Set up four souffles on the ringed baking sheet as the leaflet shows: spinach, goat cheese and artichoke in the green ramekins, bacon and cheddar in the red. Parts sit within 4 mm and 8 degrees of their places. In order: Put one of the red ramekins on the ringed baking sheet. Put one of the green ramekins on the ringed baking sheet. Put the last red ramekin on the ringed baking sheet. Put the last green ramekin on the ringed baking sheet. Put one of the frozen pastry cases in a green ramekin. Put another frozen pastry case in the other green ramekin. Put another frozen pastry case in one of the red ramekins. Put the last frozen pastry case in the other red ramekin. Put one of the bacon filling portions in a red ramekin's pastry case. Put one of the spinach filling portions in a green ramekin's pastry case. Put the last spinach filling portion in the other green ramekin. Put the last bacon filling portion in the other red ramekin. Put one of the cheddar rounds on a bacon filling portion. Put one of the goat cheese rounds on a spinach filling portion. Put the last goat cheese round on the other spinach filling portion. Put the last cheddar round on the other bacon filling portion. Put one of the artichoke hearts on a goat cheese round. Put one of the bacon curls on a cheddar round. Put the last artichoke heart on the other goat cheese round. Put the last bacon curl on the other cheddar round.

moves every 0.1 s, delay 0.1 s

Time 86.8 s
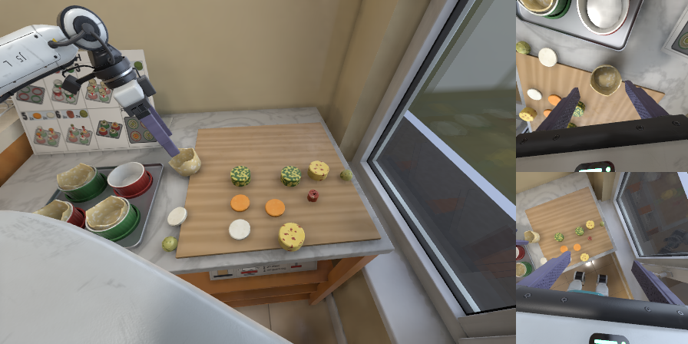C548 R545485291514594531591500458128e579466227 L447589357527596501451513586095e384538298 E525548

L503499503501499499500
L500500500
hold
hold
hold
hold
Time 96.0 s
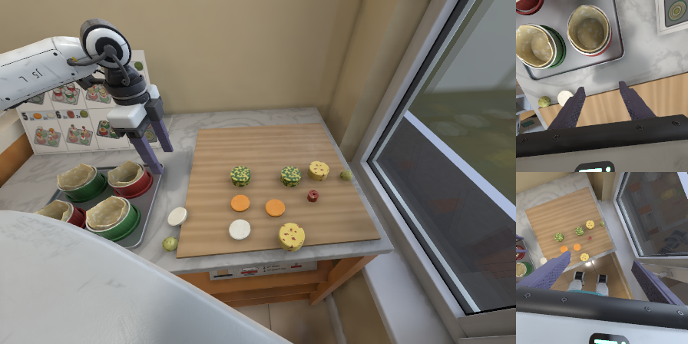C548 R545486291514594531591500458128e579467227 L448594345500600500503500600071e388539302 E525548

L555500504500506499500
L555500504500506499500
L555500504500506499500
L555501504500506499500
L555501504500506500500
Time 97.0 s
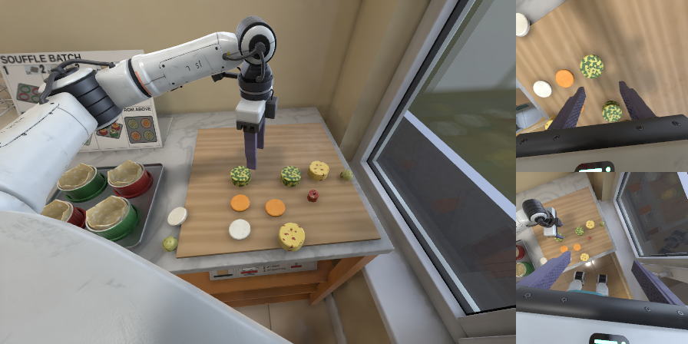C548 R545485291514594531591500458128e579466227 L508594349500600499526501597071e438542330 E525548

L555500504501506499500
L555500504501506499500
L555500504501506499500
L554503505501506499500
L550508504501505499500
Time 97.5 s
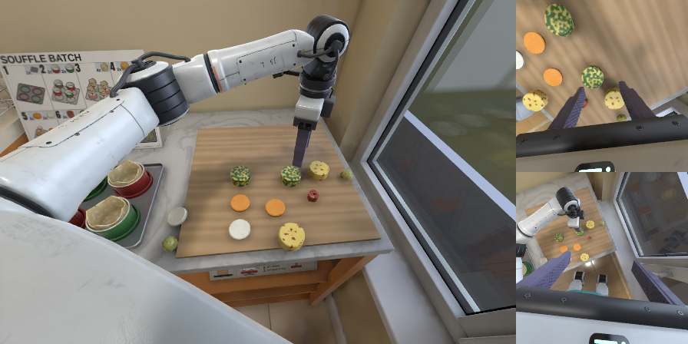C548 R545485291514594531591500458128e579466228 L538594351500600499537501593071e469539327 E525548

L535515503501503499500
L519519503501502499500
L507514503
hold
hold
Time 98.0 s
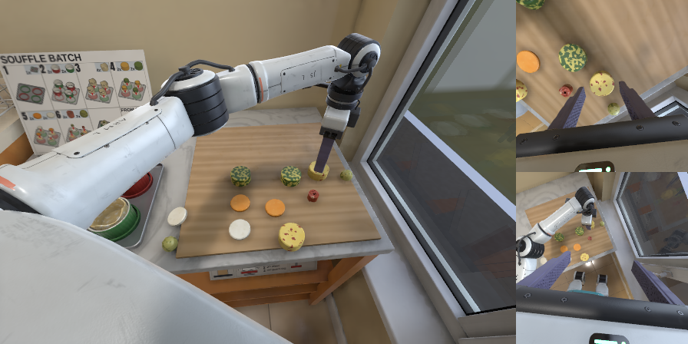C548 R545485291514594531591500458128e579466227 L549600352500600499540501592071e480540323 E525548

hold
L500509500501500500497
L500518500
L500518500
L500513500
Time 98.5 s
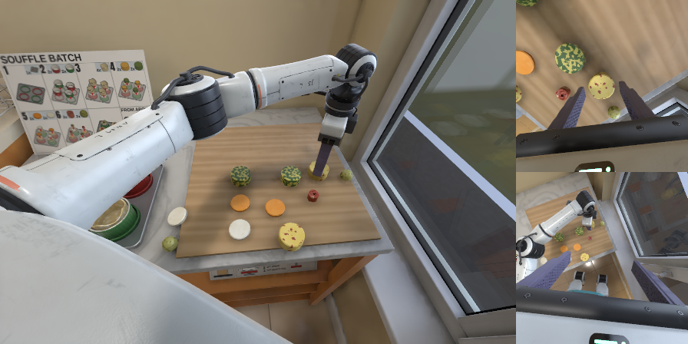C548 R545486291514594531591500458128e579467227 L549606352500600500540500592068e479543323 E525548

L500507499500500500497
hold
L500500500500500500497
hold
L500500500500500500497
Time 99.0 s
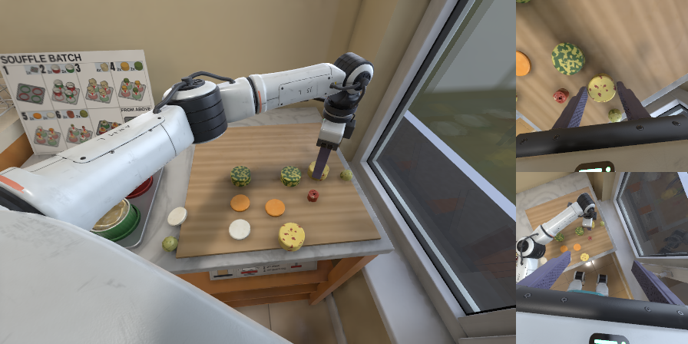C548 R545486291514594531591500458128e579467227 L549608352500600500540500592062e479544323 E525548

hold
L500500500500500500497
hold
L500500500500500500497
hold
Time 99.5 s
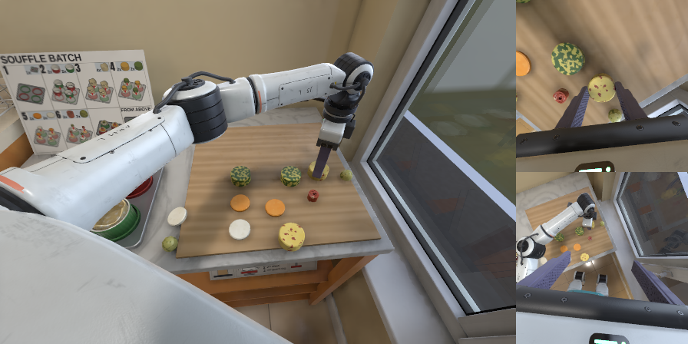C548 R545485291514594531591500458128e579467227 L549608352500600500540500592054e479544323 E525548

L500500500500500500497
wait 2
L500486500
L500472500
L499461500
L493460500
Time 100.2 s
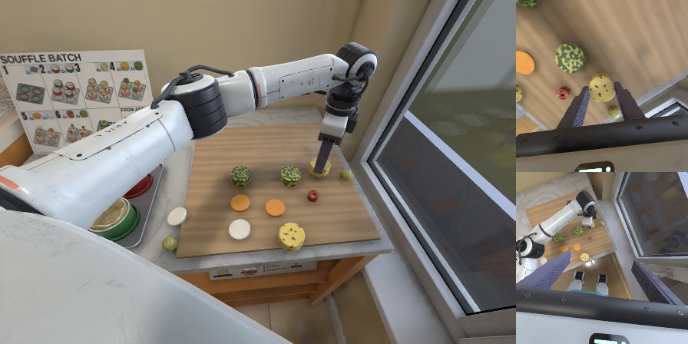C548 R545486291514594531591500458128e579467228 L549600352500600500540500592053e479539323 E525548

L478467499500501500500
L462479498500503500500
L451490497500503500500
L447497496499503500500e445502512
L445500496499503501500e442497506
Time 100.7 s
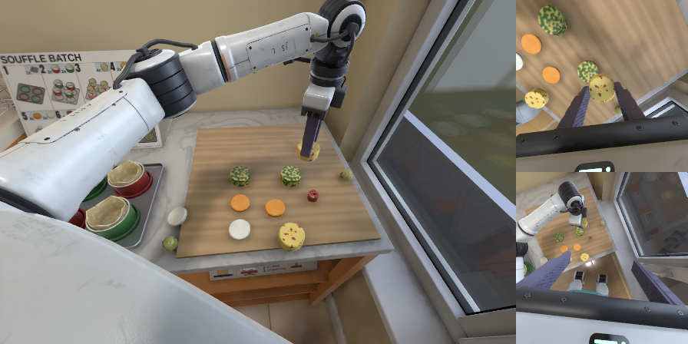C548 R545486291514594531591500458128e579466227 L531587351501600501543498590053e457536330 E525548

L444501496499503501500e443497502
L445501496499503501500
L445501496499504501500
L445501496499504500500
L445501496499503500500
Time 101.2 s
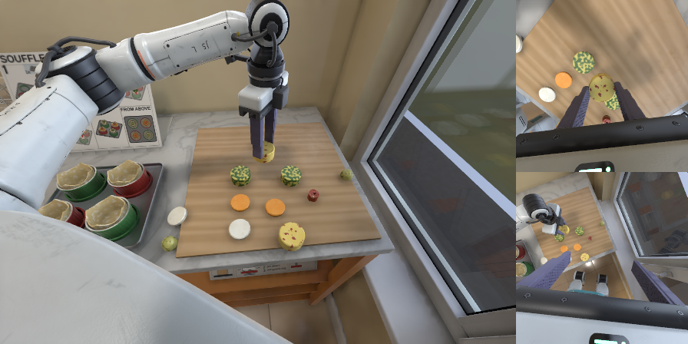C548 R545485291514594531591500458128e579466228 L501587349501600502549498587053e427536328 E525548

L444501496499503501500
L445500496499503501500
L445500496499503501500
L445501496499503501500
L445500496499504501500
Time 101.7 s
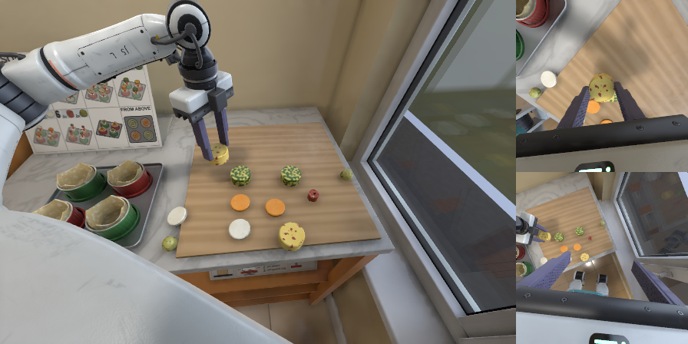C548 R545485291514594531591500458128e579466228 L471587347501600501554499584053e401537315 E525548

L445500496499504501500
L446500496499503500500
L446500496500503500500
L446500496500503501500
L446500496500503501500
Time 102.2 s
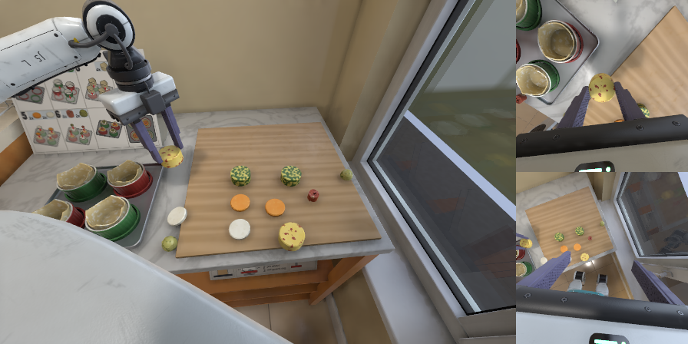C548 R545485291514594531591500458128e579466228 L441587344501600501559499581053e382536295 E525548

L446500497500503501500
L448500497500503501500
L458501497
L471503498499501500500
L486502499
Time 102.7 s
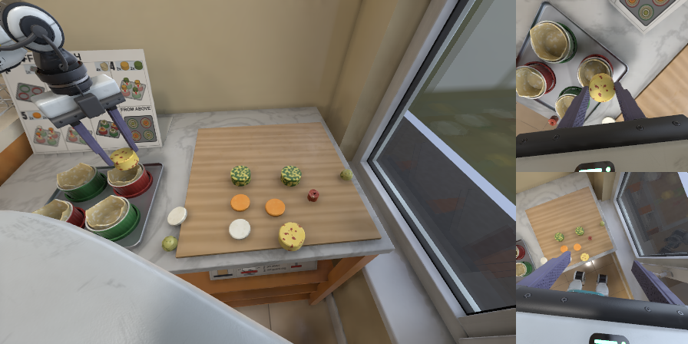C548 R545485291514594531591500458128e579466228 L415588342501600500563499578053e375534279 E525548

L496501500500501501500
L500500500
hold
L500501500
L500511500
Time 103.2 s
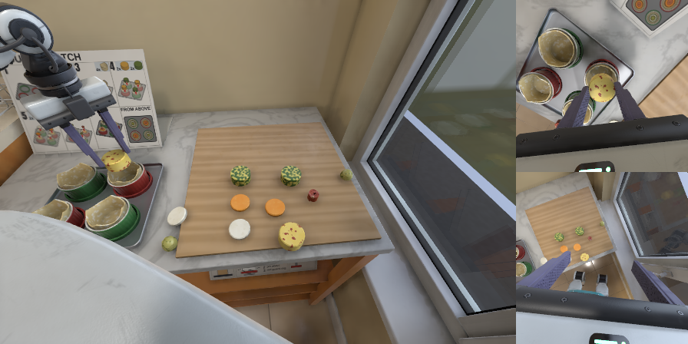C548 R545485291514594531591500458128e579466228 L413588342500600500564500577053e374534279 E525548

L500521500500499500500
L500526500
L500525500
L500520500
L500514500500500500510
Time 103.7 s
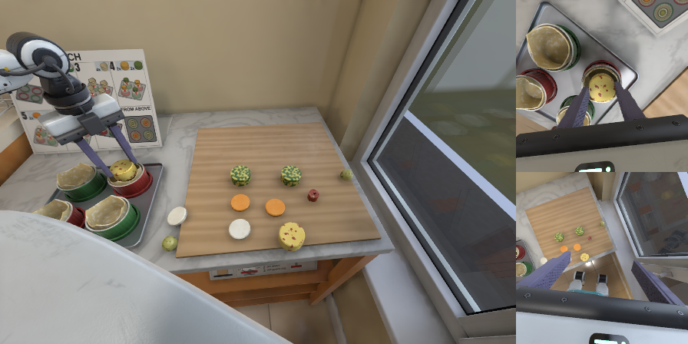C548 R545485291514594531591500458128e579466228 L413600342500600500563500577053e374534278 E525548

L500507500
hold
hold
hold
hold
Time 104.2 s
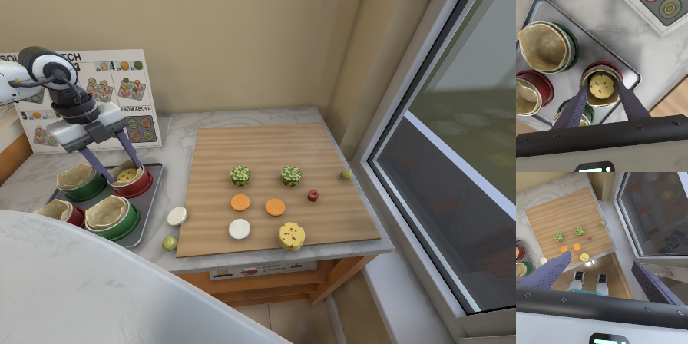C548 R545485291514594531591500458128e579466228 L413602342500600500563500577063e374533278 E525548

L503488500
L508476500500501500508
L523477501
L538485501500502500500
L548492502500503500500
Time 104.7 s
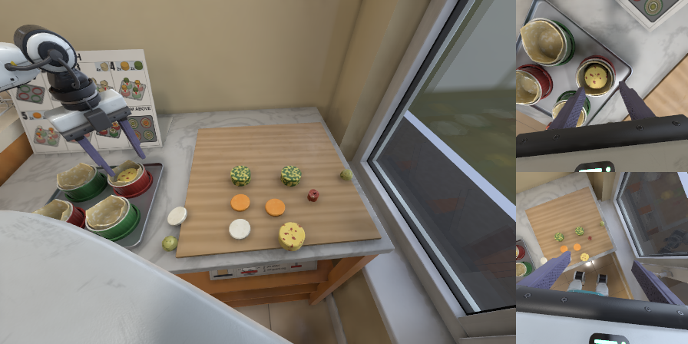C548 R545485291514594531591500458128e579466228 L422594343500600500565500576071e376535284 E525548

L551497502500503500500
L552500501500503500500e521505536
L552501502500504500500e523503536
L551500502500504500500e526503535
L551500501500503499500
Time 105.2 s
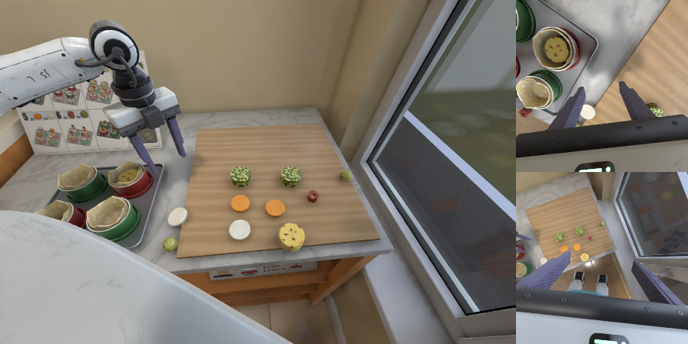C548 R545486291514594531591500458128e579467227 L451594344499600500570501572071e389538304 E525548

L552500501500503499500
L552500502500503499500
L552500502500503499500
L551500502500503500500
L551500502501503500500
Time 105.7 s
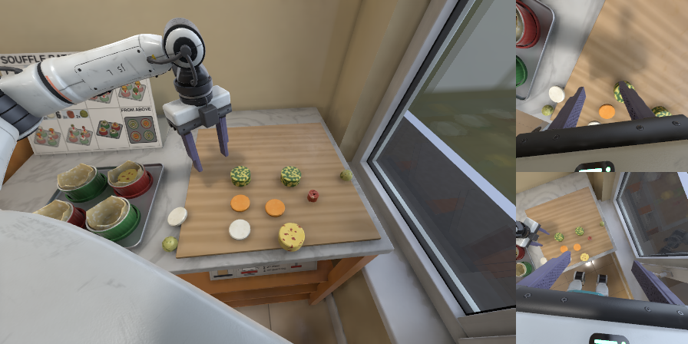C548 R545486291514594531591500458128e579467227 L479593345499600499573501568071e410540321 E525548

L552500502501504499500e544497520
L552500502500504499500
L551500502500503499500
L551500502501503499500
L551501501501503499500
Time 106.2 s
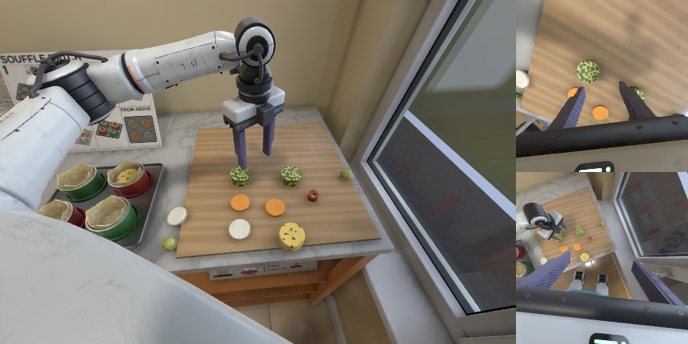C548 R545485291514594531591500458128e579466227 L507593346500600500578500563071e436539329 E525548

L550505501501503499500
L546509502501503500500
L532515502
L516518501500501499500
L505513501
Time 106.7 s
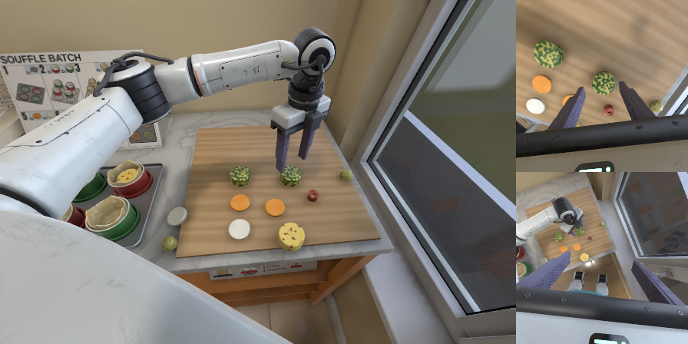C548 R545485291514594531591500458128e579466228 L527599346499600500580501560071e455541330 E525548

hold
L500500500
hold
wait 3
L499500499
hold
